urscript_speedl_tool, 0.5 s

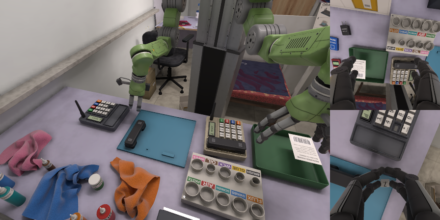R -159 512 591, -25 97 -2, -6 1 100, 0, tips 19 -6 146, 18 7 146, -18 17 147, -18 -17 147. L 324 362 270, 0 100 0, -98 0 22, 126, tips 18 74 147, 18 -74 147, -18 -74 147, -18 74 147. Base. Camera 579, -2 68 74, 100 3 0

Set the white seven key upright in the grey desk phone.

speedl(in_tool([0.120, 0.037, 0.020, -0.47, 0.01, 1.77]), a=5) # right
rq_move(254) # right
set_thumb([0.000, 0.000, 0.000]) # right
set_index([0.000, 0.000, 0.000]) # right
set_middle([0.000, 0.000, 0.000]) # right
set_ring([0.000, 0.000, 0.000]) # right
speedl(in_tool([0.000, 0.000, 0.000, 0.00, 0.00, 0.00]), a=5) # left
rq_move(0) # left
set_thumb([0.000, 0.000, 0.000]) # left
set_index([0.000, 0.000, 0.000]) # left
set_middle([0.000, 0.000, 0.000]) # left
set_ring([0.000, 0.000, 0.000]) # left
set_base([0.000, 0.000, 0.000])
